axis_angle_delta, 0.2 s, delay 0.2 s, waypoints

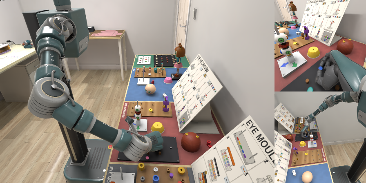R 462 -310 6, -23 54 -81, 88 47 6, 3, tips 18 34 107, 18 60 108, 7 43 74, -10 40 66, -21 39 59. Base. Camera 473 -872 615, -8 85 -52, 100 8 -4

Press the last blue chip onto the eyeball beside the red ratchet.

position: 0.0 0.0 0.0; gripper: 0.3; thumb: -0.1 -0.1 0.0; index: 0.0 -0.3 -0.2; middle: 0.0 0.0 -0.3; ring: 0.0 0.0 -0.3; little: 0.0 0.0 -0.3
base: 0.0 0.0 0.0
